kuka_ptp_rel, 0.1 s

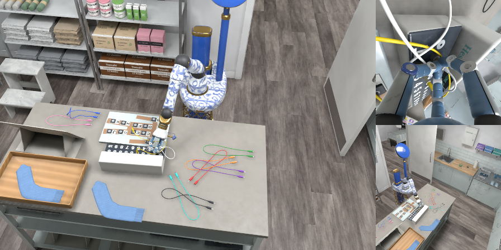R joints 21 37 1 108 -8 -12 7, 654 -210 68, 69 -22 -69, 64 -24 73, 0, tips 0 -1 141, 10 3 145, -10 3 145. Torso joints 531. Base. Camera 1872 105 1796, -64 -6 -76, -11 99 1

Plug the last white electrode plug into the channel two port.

SET_thumb({thumb_x 0.0, thumb_y -12.0, thumb_z 7.0})
SET_index({index_x 14.0, index_y 9.0, index_z 12.0})
SET_middle({middle_x -15.0, middle_y 8.0, middle_z 12.0})
